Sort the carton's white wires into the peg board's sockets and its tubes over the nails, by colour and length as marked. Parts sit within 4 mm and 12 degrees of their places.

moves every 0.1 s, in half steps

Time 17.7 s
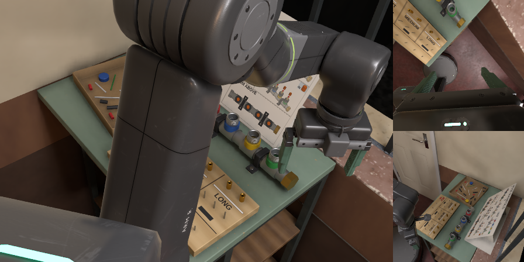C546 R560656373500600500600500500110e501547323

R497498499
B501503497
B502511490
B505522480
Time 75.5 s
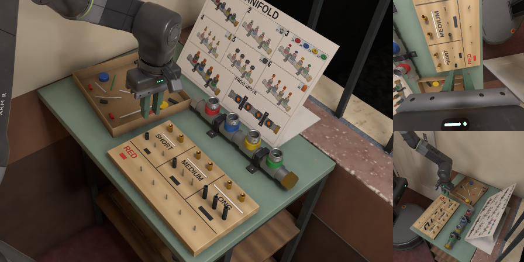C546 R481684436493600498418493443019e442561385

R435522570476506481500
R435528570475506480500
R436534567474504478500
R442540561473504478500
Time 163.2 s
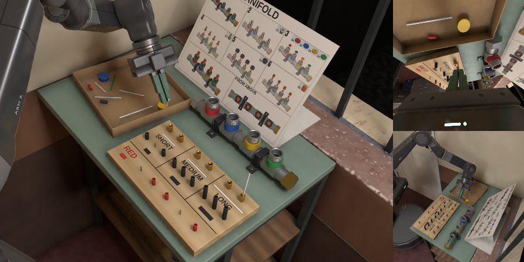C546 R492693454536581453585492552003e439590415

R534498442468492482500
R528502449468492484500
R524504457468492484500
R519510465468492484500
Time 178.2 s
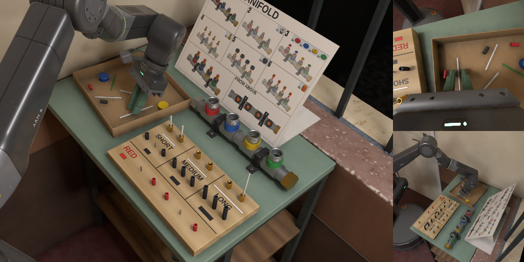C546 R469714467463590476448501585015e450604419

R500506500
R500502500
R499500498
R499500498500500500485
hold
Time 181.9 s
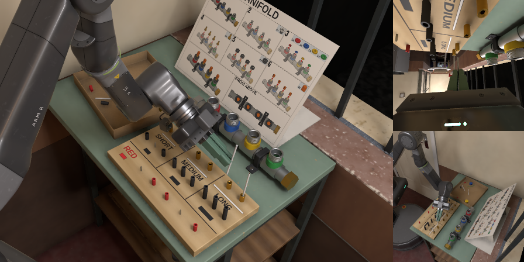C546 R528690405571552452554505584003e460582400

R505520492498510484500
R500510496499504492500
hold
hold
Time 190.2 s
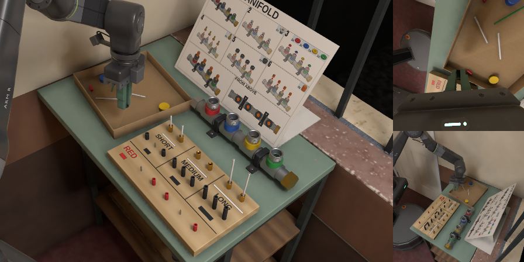C546 R466699455497599484546516587009e435577406

R539492451482514468500
R540494453482514468500
R541496455482512468500
R539498455482512468500
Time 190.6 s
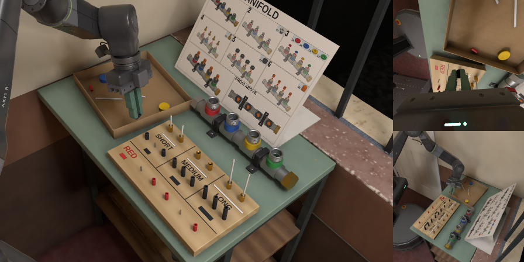C546 R475698445518594470559514580009e434577406

R536500459482512468500
R533504462484512470500
R528506466484512470500
R523508470482514468500
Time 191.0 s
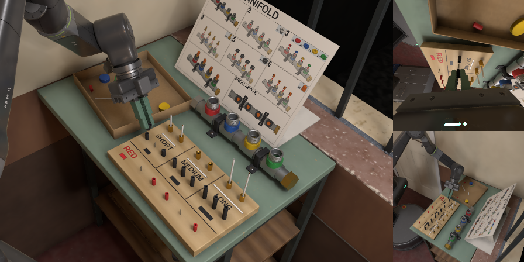C546 R482699437535583456569509572009e434581409

R519512476482514468500
R514514482482512470500
R508514488486508475500
R504512494491506482500
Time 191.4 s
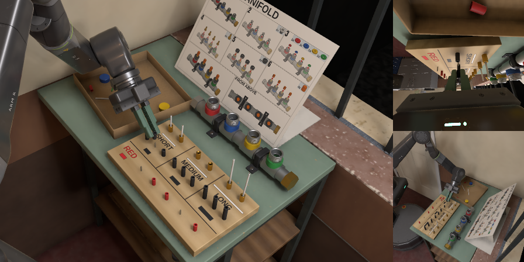C546 R485702433547567443576502565009e434590416

hold
R501500497499502498500
hold
hold
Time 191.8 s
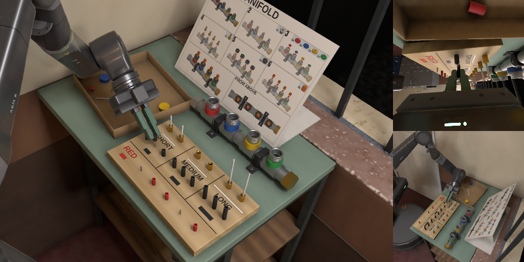C546 R485702433549564440578500563009e433592418

R499504498
R499508498
R499510498
R499512498
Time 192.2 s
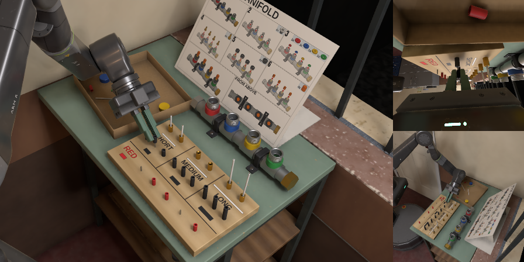C546 R485704433548564440578500563009e434593419

R499514498
R500516500
R500514500
R501510497500500500510
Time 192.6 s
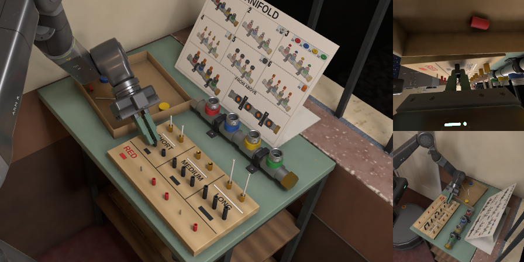C546 R485708433548564440578500563009e434596420

hold
hold
R499500498
R497496499
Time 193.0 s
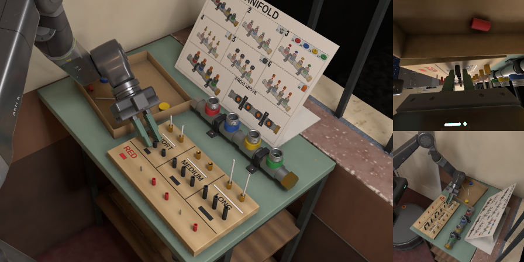C546 R485708433548564440578500563019e434596420

R492482507
R485464516
R473446532501498504500
R464434541503496507500
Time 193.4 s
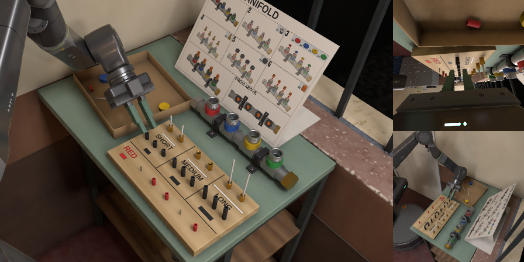C546 R481699439548565441577501564019e431592419

R463436542508492516500
R467444543512488525500
R468450540514486531500
R468456540514486531496
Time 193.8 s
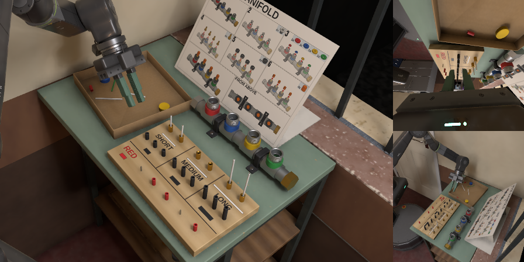C546 R473687448539579452570509571019e427582412

R468462540514486531500
R468468540514486531500
R469474537516486530500
R471478537516486530500
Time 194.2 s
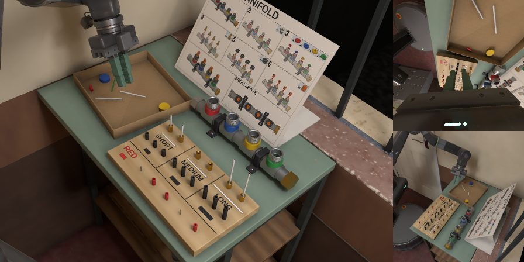C546 R467681456526589463560515579015e426576407

R473486536514484531500
R473490536514484531500
R474494533514486531500
R475498531516486530500
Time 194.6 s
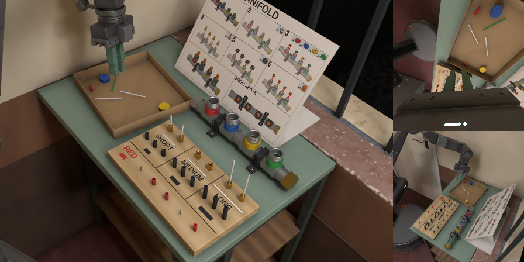C546 R460679466505597476544519588015e428575405

R477506530516486530500
R479510529514486531500
R480514527514486531500
R480518527514486531500
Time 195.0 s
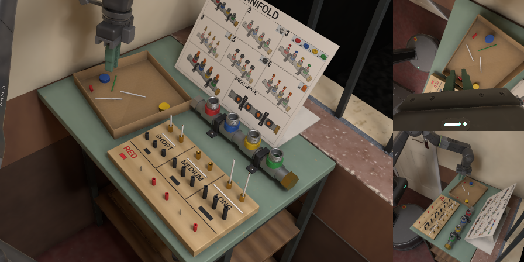C546 R455682473484598486529518594015e432577407

R483524523514486531500
R484528521516486530500
R486530518516486530500
R487534516514486531500
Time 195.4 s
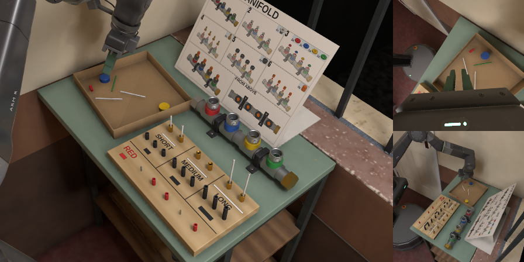C546 R451689478462592494515513598015e437583410

R490542512514486531500
R494544511516486530500
R495548508516486530500
R495550504513486529500
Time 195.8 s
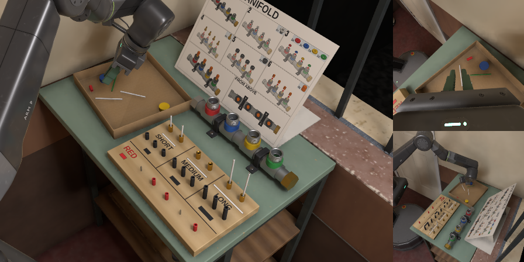C546 R450700480442582498501504600015e445594416

R498548501510490522500
R500540500505494513500
R499524498
hold
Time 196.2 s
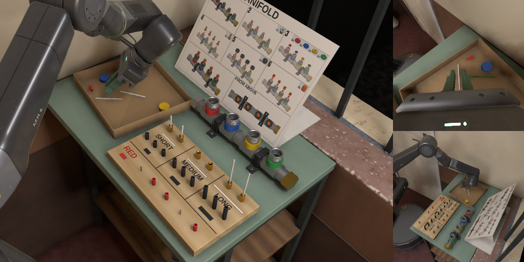C546 R450707481435576498497500600015e450603419

hold
hold
R500512500502502499500
R499526498
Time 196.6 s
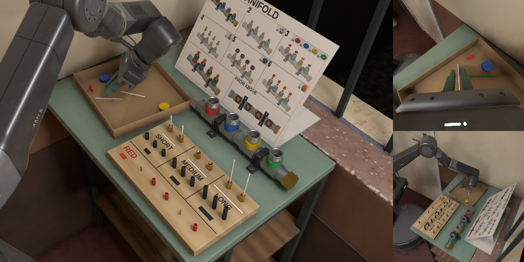C546 R450709481436577499498500600015e450603419

R499530498
R499524498
R499516498
R499508498
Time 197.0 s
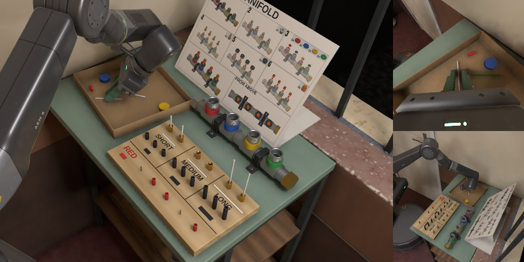C546 R450714481436576499498500600015e451607421

hold
hold
R499498498500500500485
hold
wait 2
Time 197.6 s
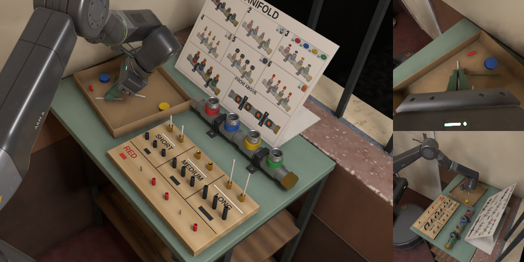C546 R450714481436577499498500600003e451607421

hold
hold
R501492497500500496500
R503482497499502492500
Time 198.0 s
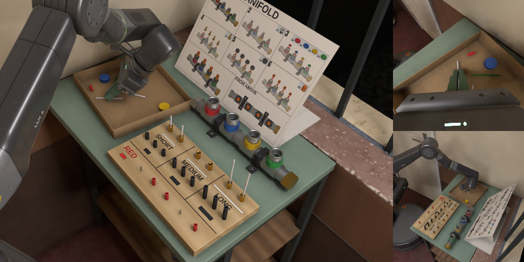C546 R450713481437578499498500600003e450606421

R507470491497504486500
R513462484493506477500
R523456476492508469500
R532456466492508467500
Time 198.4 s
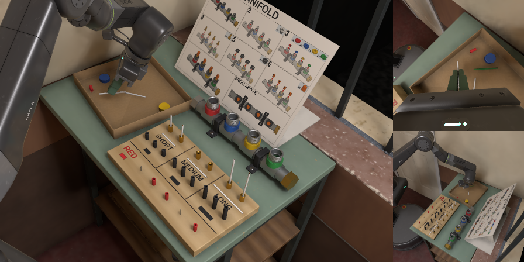C546 R454705477453588498504504600003e446595416

R542458458492508467500
R551462453491508465500
R558464446491508465500
R565466439491510465500
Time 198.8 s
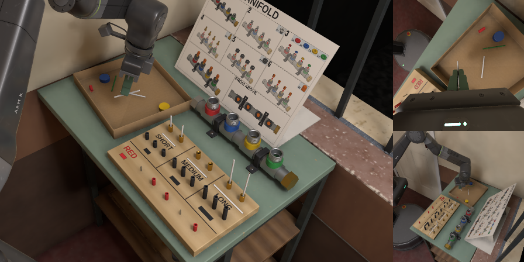C546 R466697466477597495513508599003e442582408

R569468433491510465500
R572472430491508465500
R575476428491508465500
R577478428491508465500
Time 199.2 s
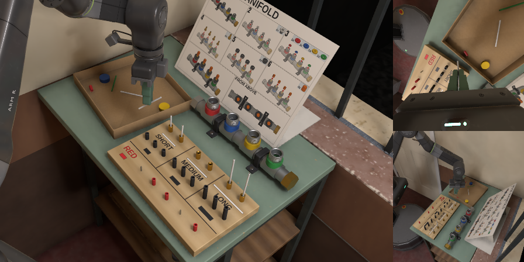C546 R482691451502599489522510597003e442573400

R577482428491510465500
R575486428491510465500
R574490429491508465500
R572496432490508463500
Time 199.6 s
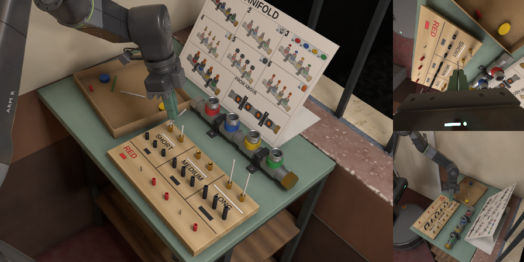C546 R499688435527595482531509595003e443568394

R568500436490510463500
R563502440491510465500
R557506446493508464500
R549512454493508464500
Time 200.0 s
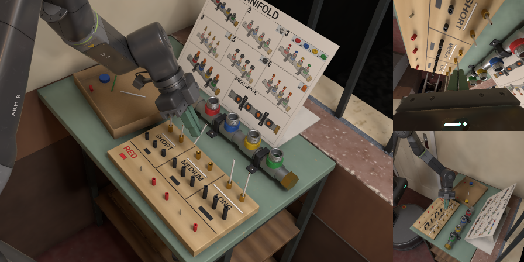C546 R512689423549583474540506592003e447569393

R541516461491510465500
R531520469491510465500
R520522480492508469500
R510520488493506477500
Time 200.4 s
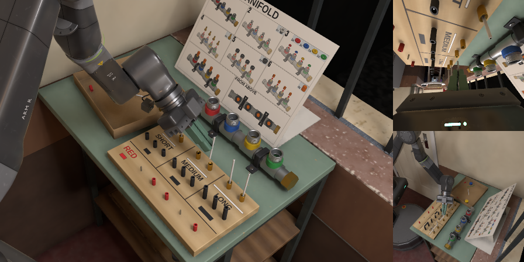C546 R518693418564569466546501589003e452576399

R504512494497502486500
R501504497500500494500
hold
hold
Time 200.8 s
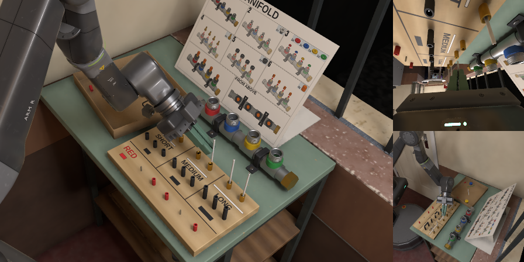C546 R519695417568564464547499588003e453579401

R497506497
R495512498
R495514498
R497514497
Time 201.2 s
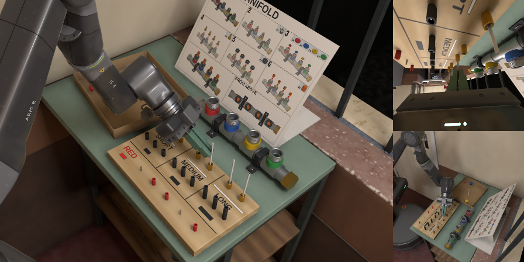C546 R518698417568564464547500588003e453581402

R499516498
R499518498
R499516498
R499512498500500500512
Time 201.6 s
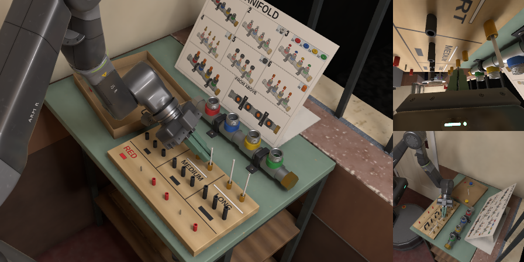C546 R518702417568564464547500588003e454583404

hold
hold
hold
hold
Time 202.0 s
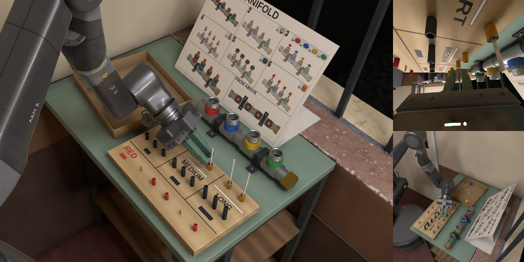C546 R518702417568564464547500588015e455584404

hold
R498496501
R488484507
R475470514
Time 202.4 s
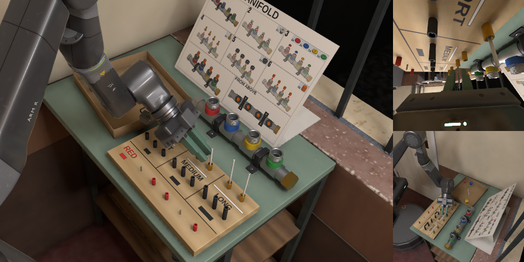C546 R516700418568564464547500588015e453583404

R461456526504502505500
R446452538511506511500
R437454548518508519500
R434460553522508524500
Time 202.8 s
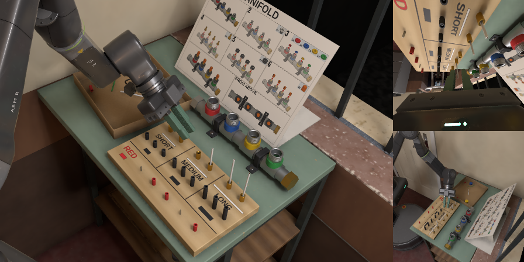C546 R504690427559574468551496586015e443574401

R430464559523510526500
R426470565523510528503
R423476568525510527500
R421482569525512527500
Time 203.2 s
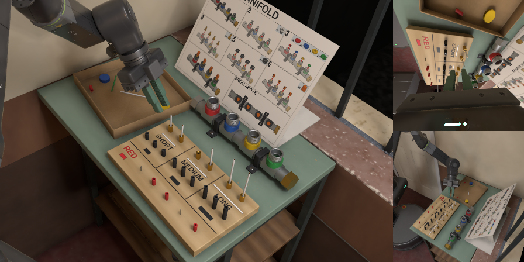C546 R487684442541589480559492581015e435568397

R421486573523510528500
R421492575523510528500
R421496575525510527500
R421502573525510527500
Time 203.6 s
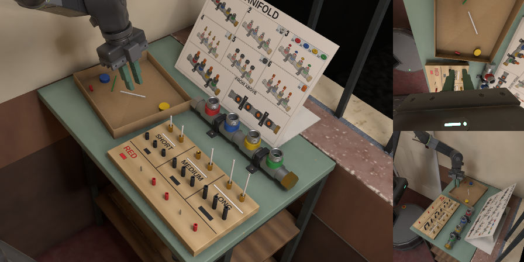C546 R470683459521598495566490574018e429567397

R425508572523510528500
R426512571523510528500
R429518568525512527500
R434522564525512527500
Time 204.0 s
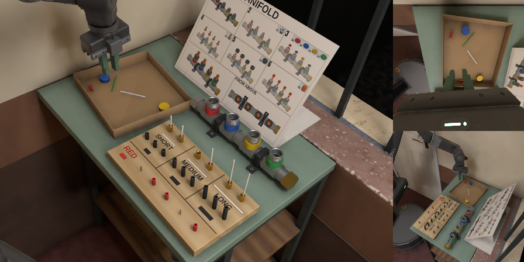C546 R453686475501599512574491567018e426569400

R441530559525510527500
R448534554525510527500
R455540545525510527500
R461546538525510527500
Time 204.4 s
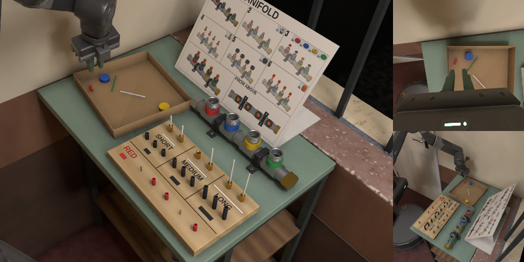C546 R441694487483594531580495560018e426574405

R471550530525510527500
R479552523523510526500
R490552512515508518500
R497544503510504509500
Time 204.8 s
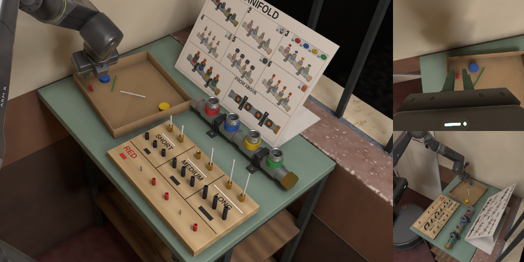C546 R437704492472585544584500554018e430581411

R499526498
hold
hold
hold
R500514496
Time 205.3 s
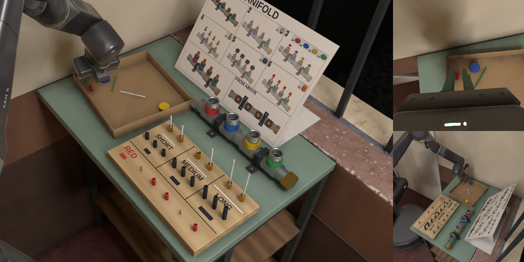C546 R437707492471584546584500554018e431583412

R498526494501502502500
R498528494
R500524496500500500500
R501516497
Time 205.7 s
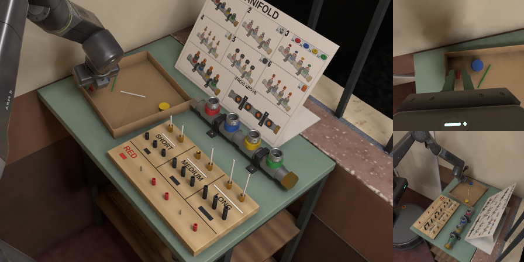C546 R436713491470584546585501553018e432587415

R499508498
hold
hold
R501498497500500500482
hold
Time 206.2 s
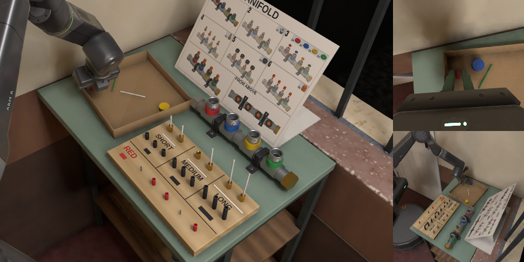C546 R436715491470584546585501553018e432588415

hold
hold
hold
hold
R499496498
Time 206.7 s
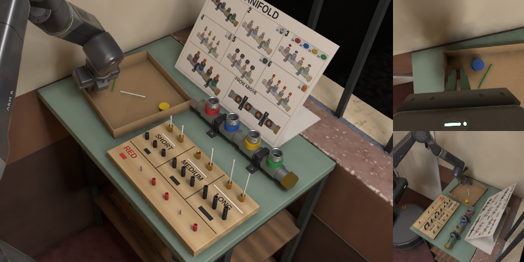C546 R437714491471584546585501553008e432588415

R500480496
R503462492497500499500
R508452486487502494500
R511450479477504490500
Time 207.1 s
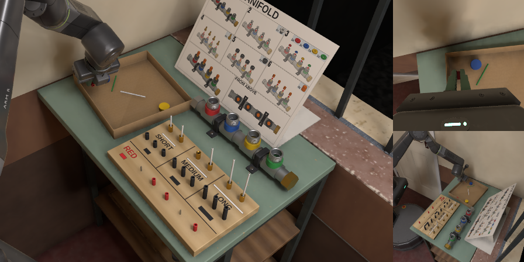C546 R437708490472586542585501553008e431583412

R517450466471504485500
R523452455468504484500
R531456446468506484500
R534460438466506485500
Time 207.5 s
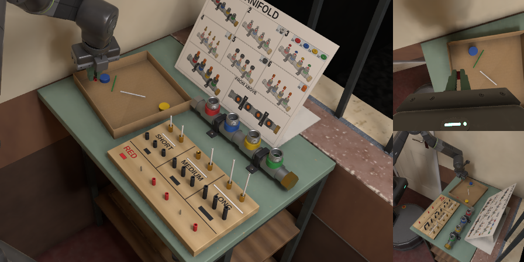C546 R442698481483596522587504549008e427576406

R538466430466506483500
R542472424466506483500
R544476419466504485500
R545482415465504486500
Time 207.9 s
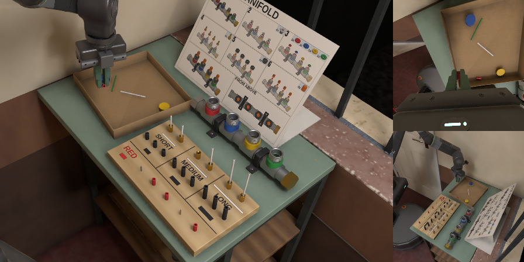C546 R451691465495600498589505545008e427571402

R546488412464506484500
R548492411466506483500
R548496411466504485500
R548500411466504485500
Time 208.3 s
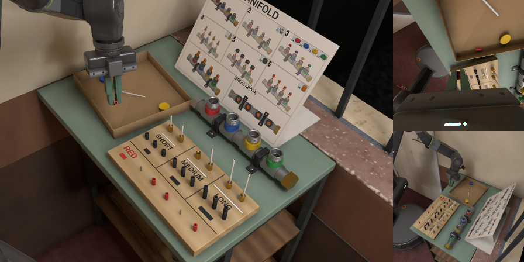C546 R461689446506596473592506539008e429570400

R545506415466504485500
R543512417464506484500
R539516423464506484500
R536520431466504485500
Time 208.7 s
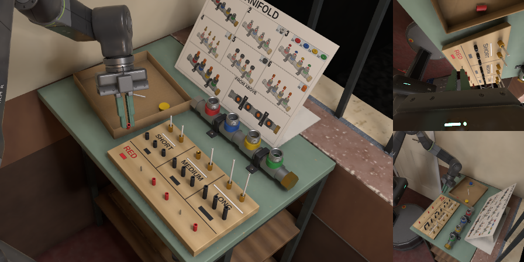C546 R471692428515584448594504534008e433574404

R534524438466504485500
R528528444466506485500
R522532455466504485500
R517534466468504484500
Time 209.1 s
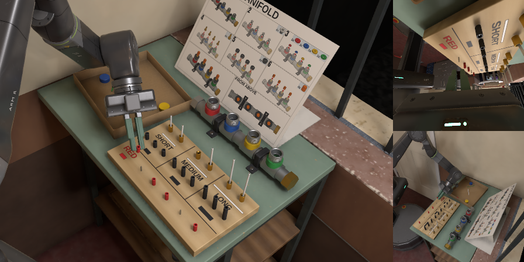C546 R477697418520569431595502530008e437585412

R511532479476504488500
R505526490485502493500
R500514494492500497500
hold
